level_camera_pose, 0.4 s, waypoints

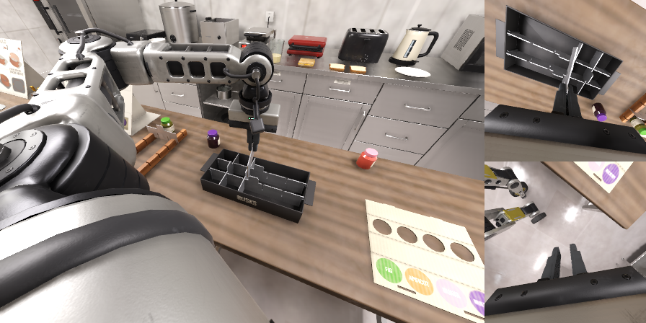R 394 273 -131, 0 100 0, 91 0 42, 19. L 30 311 384, 2 100 10, -97 0 23, 1. Base. Head 48 44. Camera 1334, 0 69 72, 100 0 0
R598568217500600500591500542019 L507578346502600510403500523001 B500500500 E500500

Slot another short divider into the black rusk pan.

R599568217500600500591500542019 L518578341504599510407500538000
